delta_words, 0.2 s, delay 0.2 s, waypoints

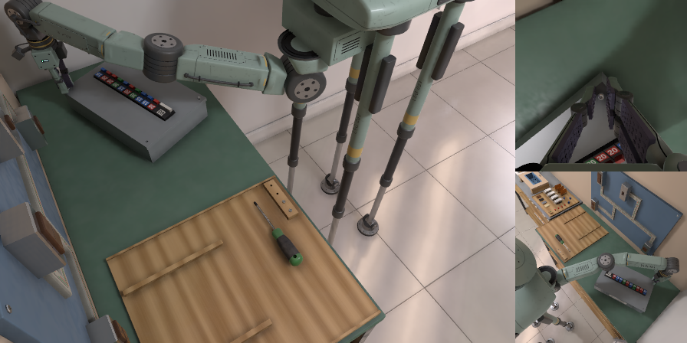R -578 827 941, 0 100 0, -20 0 98, 15. Base. Camera 923, -1 80 60, 100 1 0

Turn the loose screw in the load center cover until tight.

R right 4 near 6 ccw 53 B500499500
